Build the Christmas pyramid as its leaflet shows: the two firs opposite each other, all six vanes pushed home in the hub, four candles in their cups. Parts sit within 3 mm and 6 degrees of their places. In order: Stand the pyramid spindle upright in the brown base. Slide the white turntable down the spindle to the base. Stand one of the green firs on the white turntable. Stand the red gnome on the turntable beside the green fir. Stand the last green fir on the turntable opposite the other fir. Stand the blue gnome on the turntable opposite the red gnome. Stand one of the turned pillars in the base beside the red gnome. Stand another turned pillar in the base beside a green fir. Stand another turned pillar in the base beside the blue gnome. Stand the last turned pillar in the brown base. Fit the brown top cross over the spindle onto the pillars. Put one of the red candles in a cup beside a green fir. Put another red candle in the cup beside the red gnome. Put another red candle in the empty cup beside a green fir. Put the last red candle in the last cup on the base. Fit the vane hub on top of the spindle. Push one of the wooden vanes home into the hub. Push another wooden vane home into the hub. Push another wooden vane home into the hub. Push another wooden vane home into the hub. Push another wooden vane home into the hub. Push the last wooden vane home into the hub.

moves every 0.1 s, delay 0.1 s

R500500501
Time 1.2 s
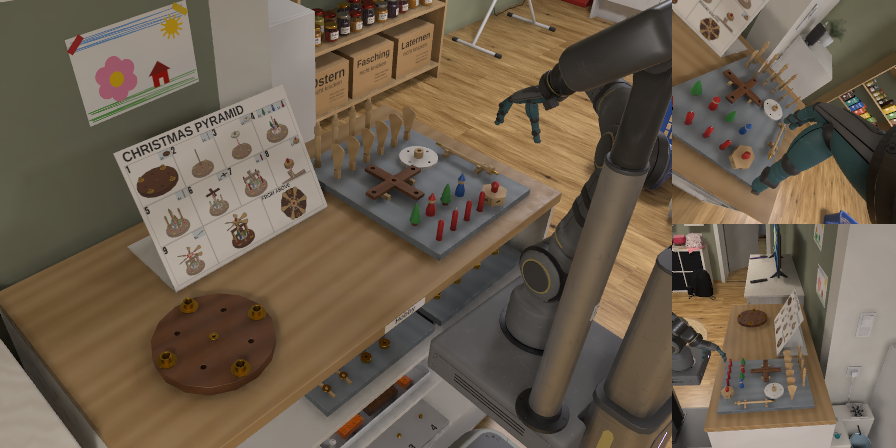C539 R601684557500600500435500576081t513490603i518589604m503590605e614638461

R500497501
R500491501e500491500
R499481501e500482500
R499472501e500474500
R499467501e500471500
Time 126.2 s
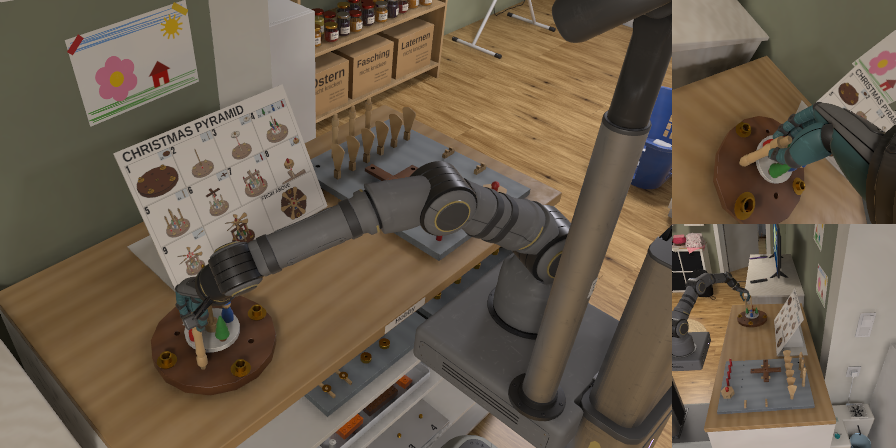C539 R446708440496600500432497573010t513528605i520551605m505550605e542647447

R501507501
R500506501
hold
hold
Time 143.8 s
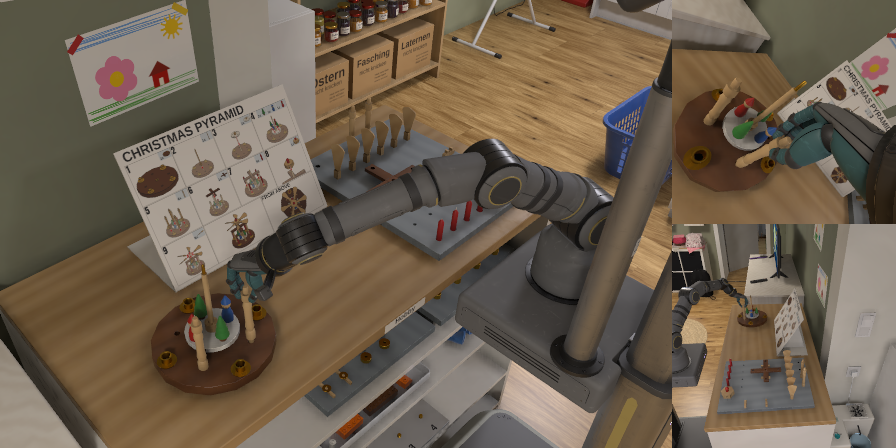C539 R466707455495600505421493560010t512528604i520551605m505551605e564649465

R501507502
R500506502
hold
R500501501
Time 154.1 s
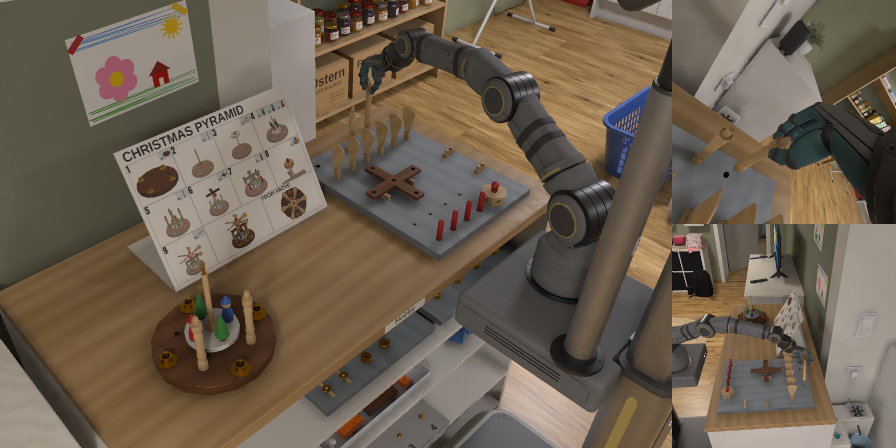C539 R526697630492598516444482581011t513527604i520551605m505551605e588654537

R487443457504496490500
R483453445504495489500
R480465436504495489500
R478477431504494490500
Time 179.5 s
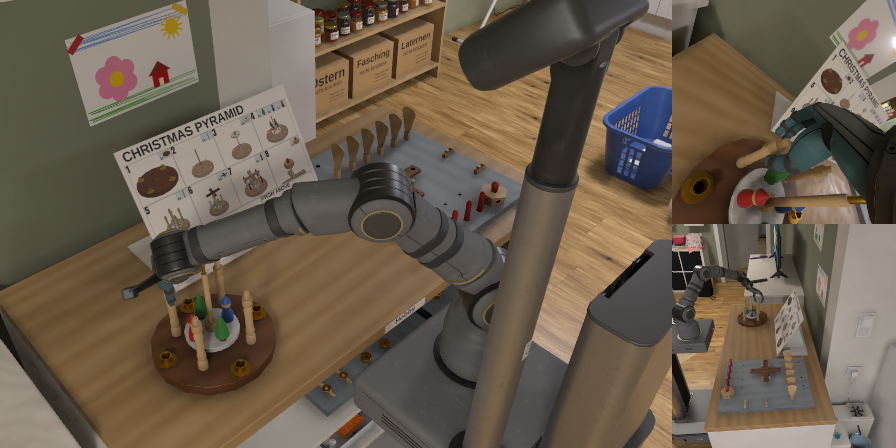C539 R431709460498600507461493592030t513518604i520561605m505561605e519638431

R509458522499504499500
R517465539498506499500
R525476552498507499500t500497500i500503500m500503500
R531490562498507499500t500492500i500508500m500508500
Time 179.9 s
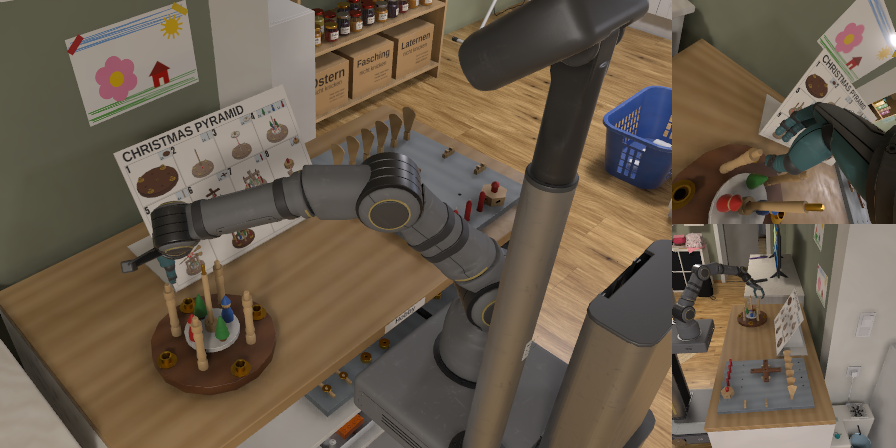C539 R433698465498600506464494593030t513518604i520561605m505561605e522635434

R534499566498507498500t500487500i500513500m500513500
R536505566498506498500t500486500i500513500m500513500
R538508565498506498500
R541510564498506499500t500495500
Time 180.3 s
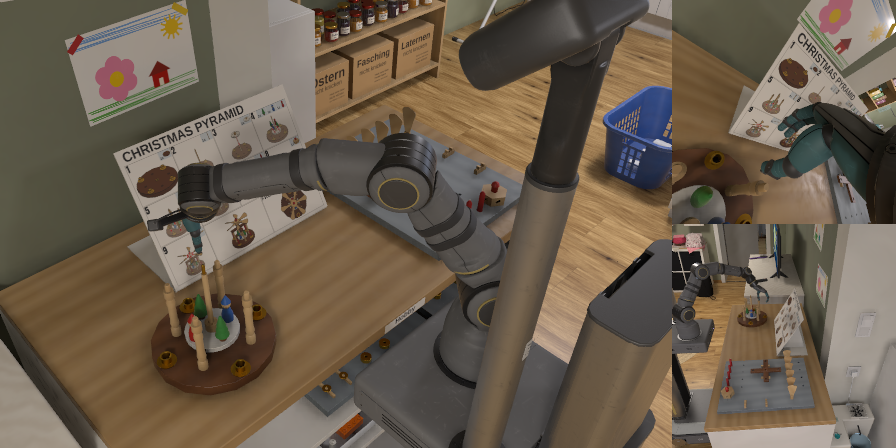C539 R442697484500600504471497596052t513507605i520572606m505572606e527631440

R544512563499507499500
R546513560499507499500
R548514558499506499500
R550514555499506499500
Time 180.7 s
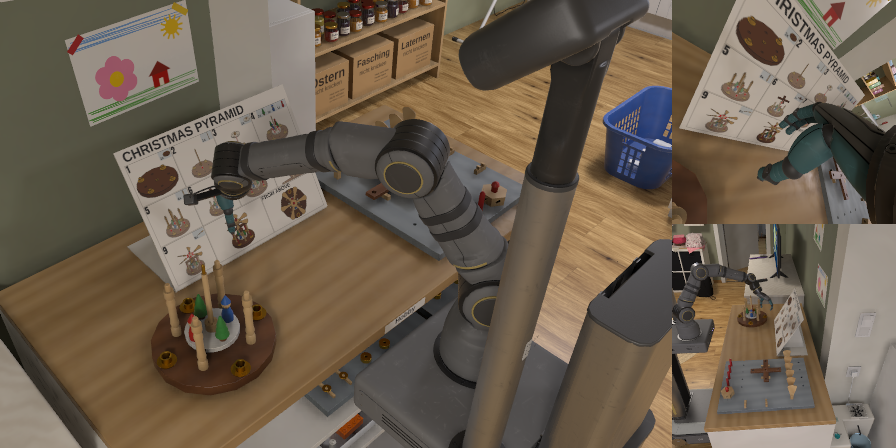C539 R455700503502600502478498597062t513502604i520576606m505576605e530629445

R553514554499506499500
R555514551499506499500
R556514550499506500500
R558514548500505500500
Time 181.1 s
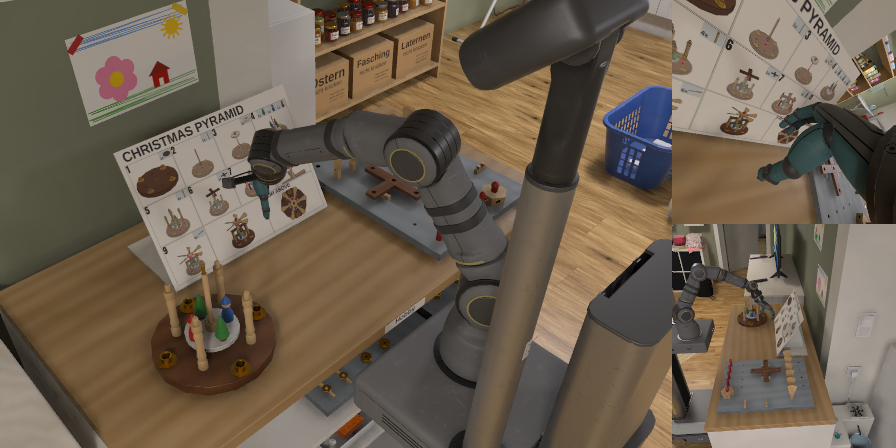C539 R471705520503600501484500599062t513502604i520576606m505576605e534627450

R559514547500505500500
R560514546500505499500
R560513546500505500500
R559512546500505500500
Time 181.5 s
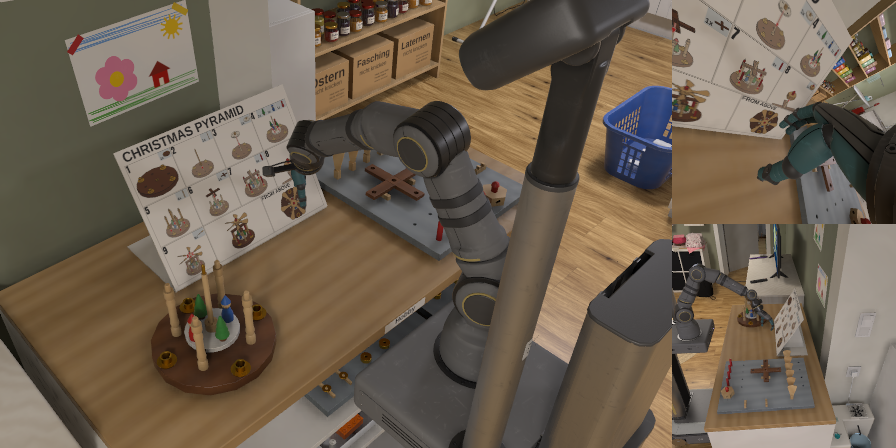C539 R489709534503600500489500599062t513502604i520576606m505576605e538627454

R559511546500505500500
R559510547500504500500
R559509548500504501500
R558509549500504501500
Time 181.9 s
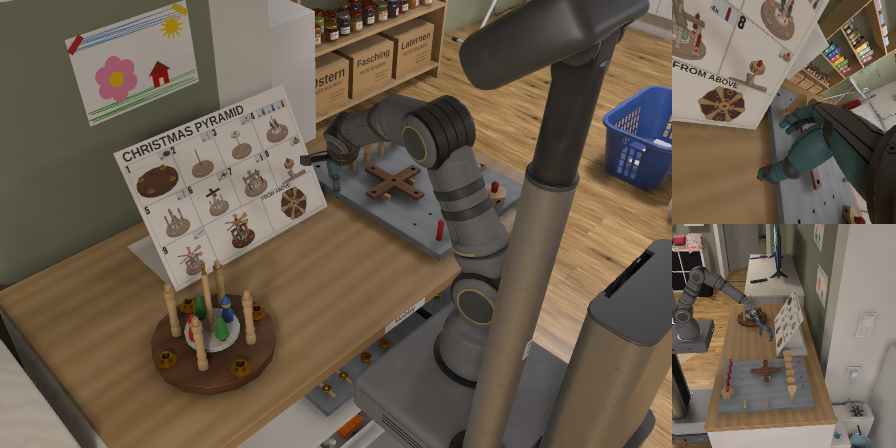C539 R507713548503600499494501600062t513502604i520576606m505576605e541628461

R557509550501504501500
R557510550501504501500
R555512550501503501500
R550516546501503502500
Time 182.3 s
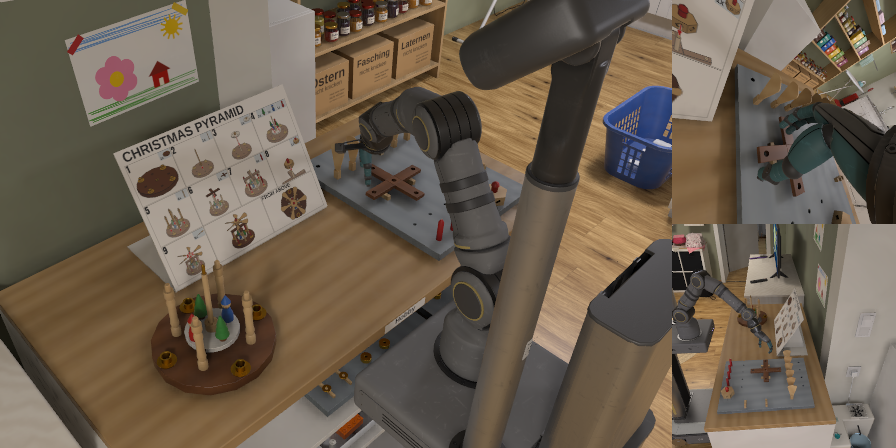C539 R524716563502600499498501600062t513502604i520576606m505576605e546631471

R543519540
R531522529501502502500
R520521519
R510515509
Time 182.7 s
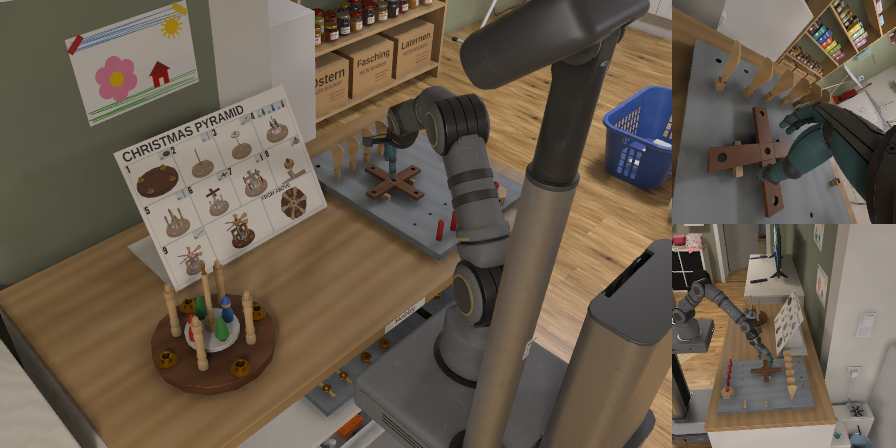C539 R538721576500600500501500600062t513502604i520576606m505576605e552638482

R504509504500501500500
hold
hold
hold
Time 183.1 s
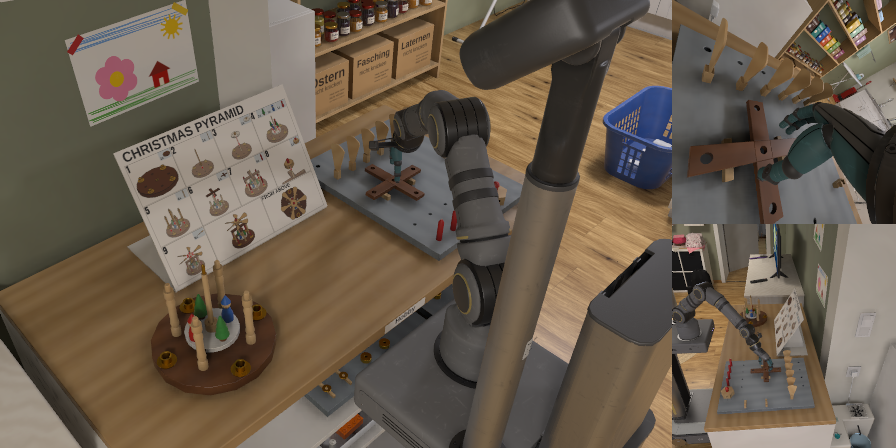C539 R541725579500600500502500600062t513502604i520576606m505576605e553640485

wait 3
R499500499
hold
hold
R499499499
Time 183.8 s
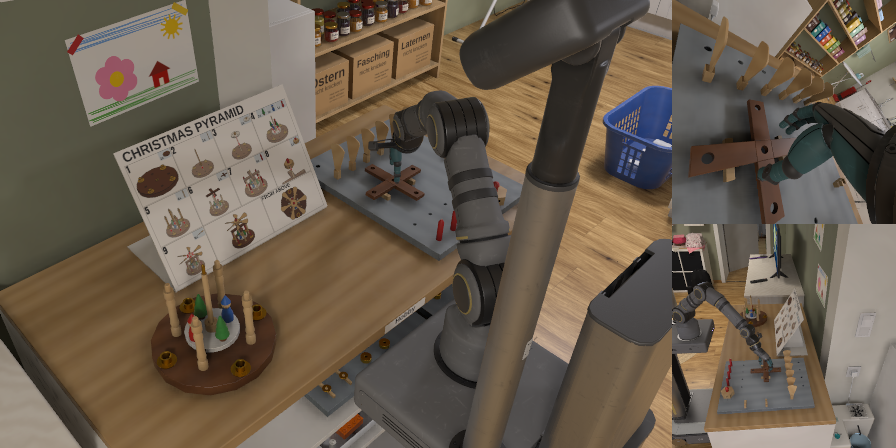C539 R541725578500600500502500600062t513502604i520576606m505576605e553640484

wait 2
R500500500
hold
R500505501
R499513502
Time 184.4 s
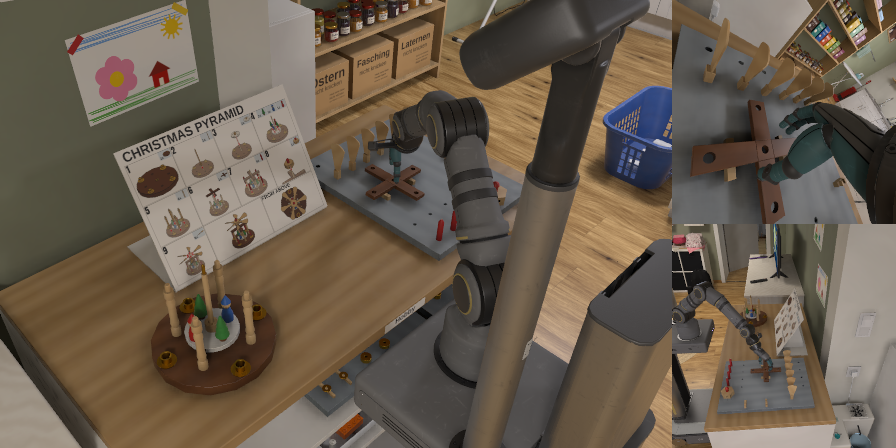C539 R540725578500600500502500600062t513502604i520576606m505576605e553640484

R498520502500499500500
R498522502
R499519501
hold
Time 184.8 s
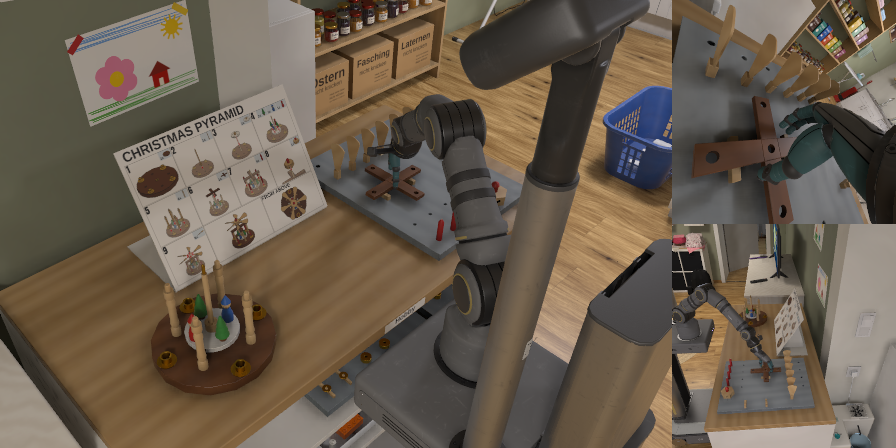C539 R540730579500600500502500600062t513502604i520576606m505576605e552642486

hold
hold
Rt500505500i500496500m500495500
R500500500
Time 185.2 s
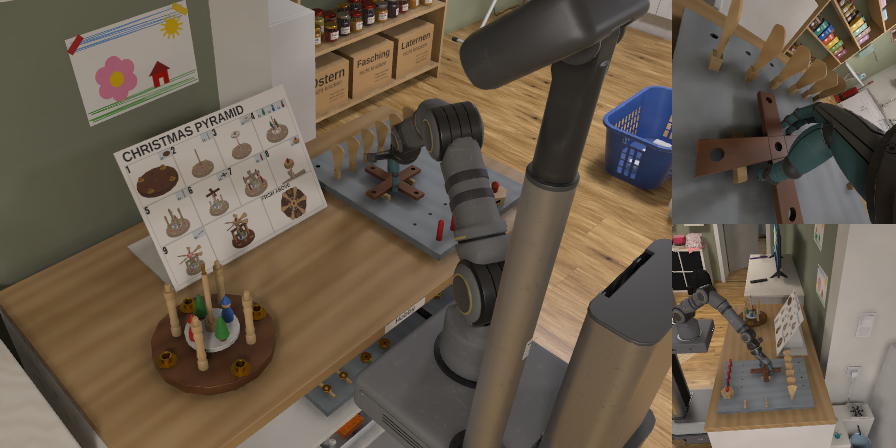C539 R540733579500600500501500600062t513502604i520576606m505576605e552644487

Rt500505500i500496500m500495500
Rt500505500i500496500m500495500
Rt500504500i500496500m500495500
Rt500504500i500496500m500495500
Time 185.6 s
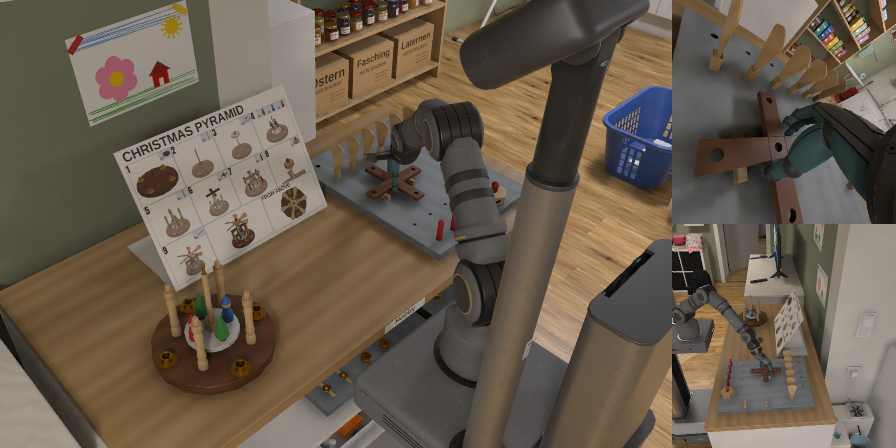C539 R540733579500600500501500600050t513508605i520571606m505570606e552644487

Ri500499500m500498500
Rt501512499i499496500m500495499
Rt501521497i499492499m500492498
Rt501523496i499490499m499490497
R500494500t501522496i500487498m499488497
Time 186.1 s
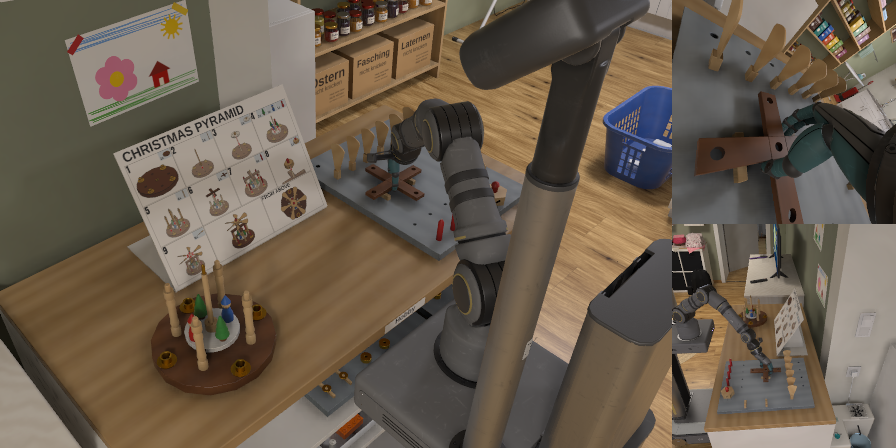C539 R540733579500600500501500600045t513511604i519569605m506568605e552644487

R500484500t501522496m499487497
R500479500
R500483500
hold
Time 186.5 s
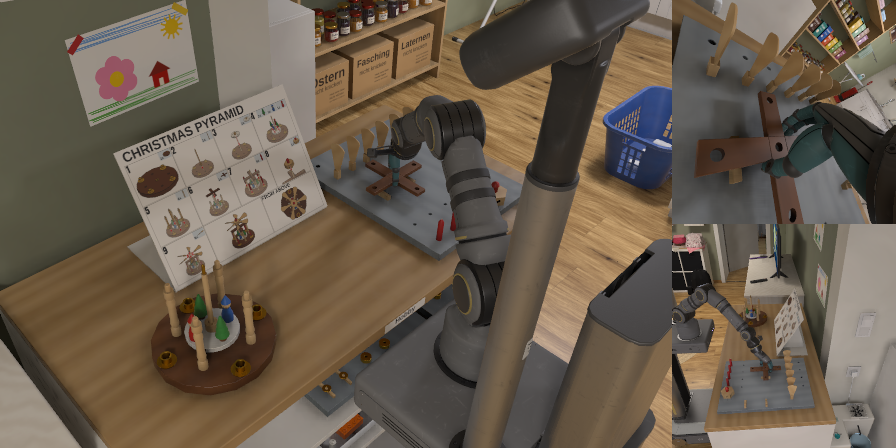C539 R540729579500600500501500600044t513511604i519568605m506567605e552642486

R500496500
hold
hold
hold
R502490496499502499500
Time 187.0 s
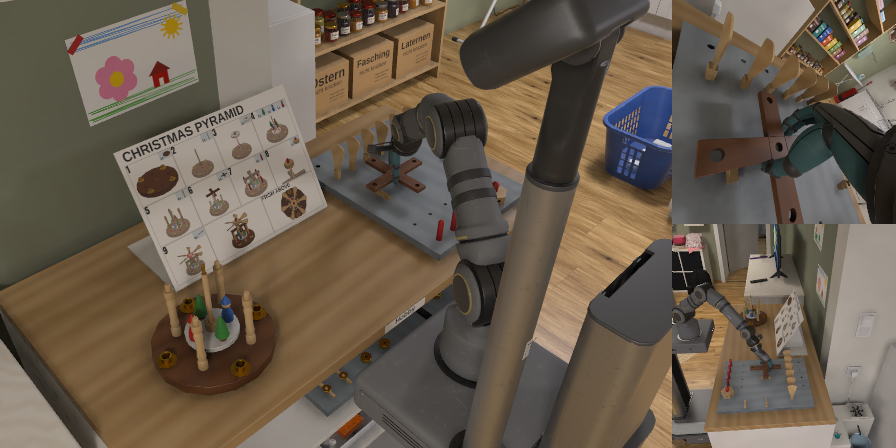C539 R540727579500600500501500600044t513511605i519568605m506567605e552641485

R505481489498504497500
R509477473496506495500
R510478456495507493500
R505483441494506493500
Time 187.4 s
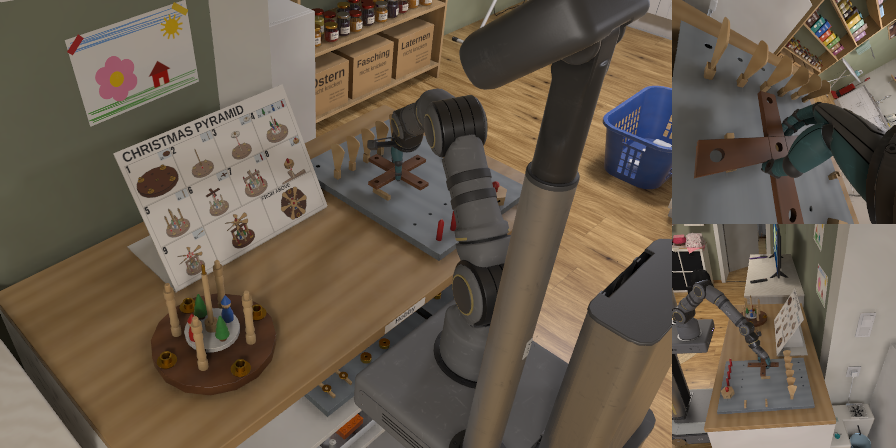C539 R542723574503600497505502600044t513511605i519568605m506567605e551638482

R496487432494503494500
R482488431494499496500
R469487434495495498500
R458484440495492500500
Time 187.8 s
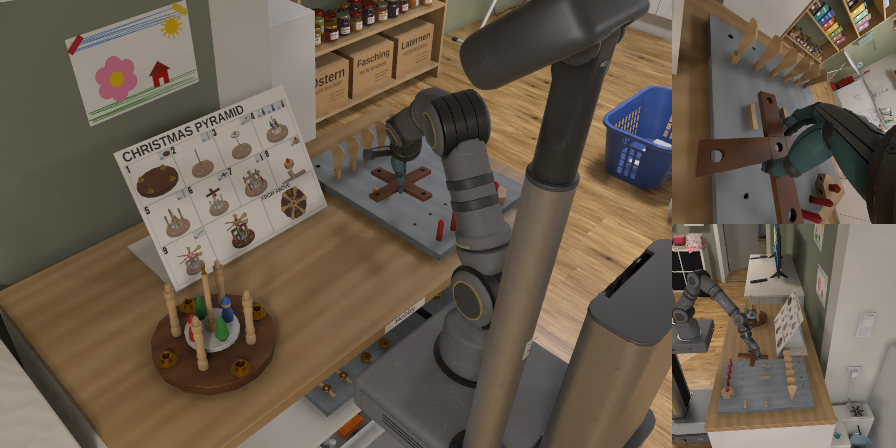C539 R540718554509599492508507599044t513511605i519568605m506567605e548629468

R451482445496490501500
R445480450497488502500
R443478453498487503500
R441477455498486504500
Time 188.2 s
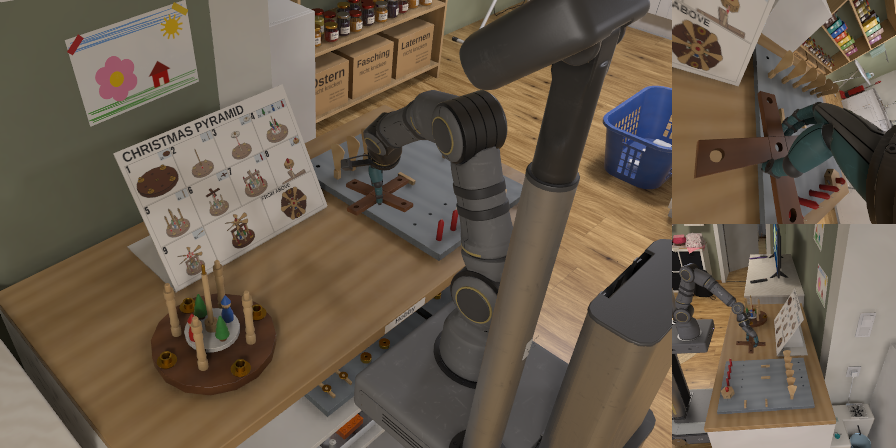C539 R525713537509599490498510599044t513511605i519568605m506567605e550623456

R441476456499486504500
R440476457499486504500
R441476457499486504500
R441476457499486504500
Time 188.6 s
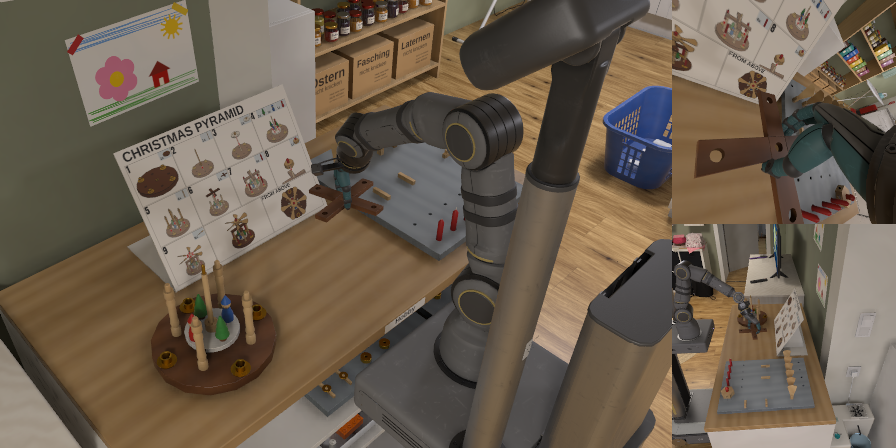C539 R507706524506599490483511598044t513511605i519568605m506567605e554620449

R442476456499486504500
R442475455500487504500t502523495i501490499m498488497
R444476453500487504500
R445476452501488504500
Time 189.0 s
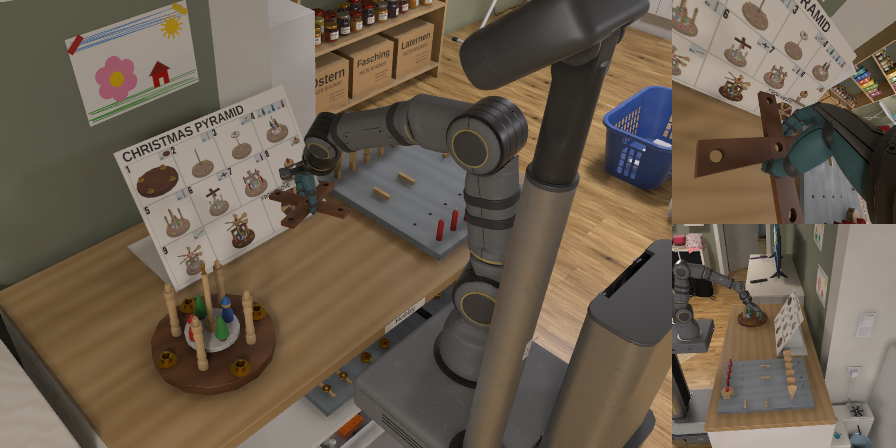C539 R489698510503599491468510594044t513511604i519568605m506567605e554620445

R448476450501488504500
R450476448501489503500
R451477445501489503500
R453478443502490502500
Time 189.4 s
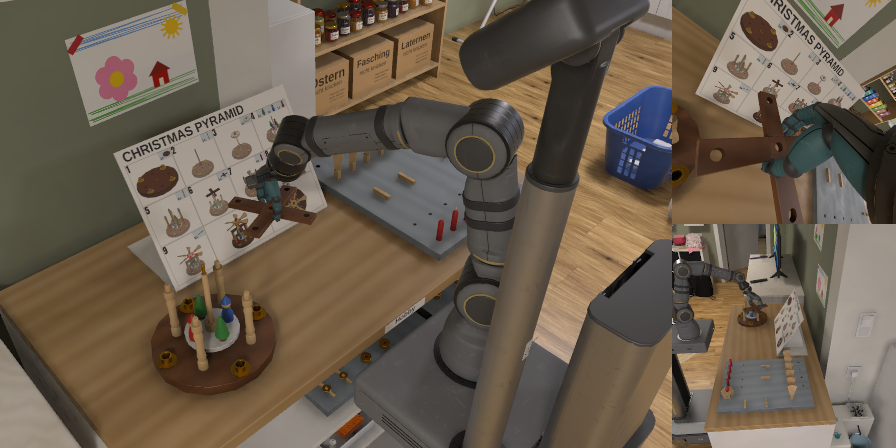C539 R472691495501600492456507590044t513511604i519568605m506567605e553620443

R455480441502490501500
R457482439503490501500
R460485438503491501500
R464491440503491501500
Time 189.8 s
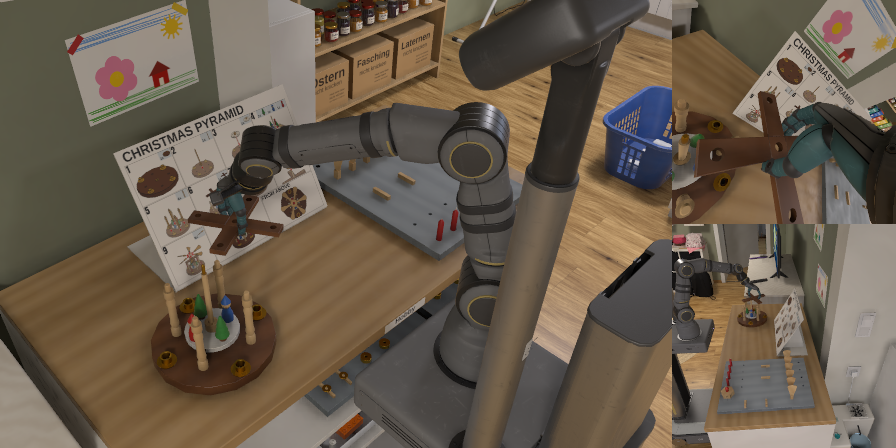C539 R458685477501600495447504585044t513511604i519568605m506567605e550620441

R470498446503492501500
R478506459503493500500
R486512473503495500500
R493511486
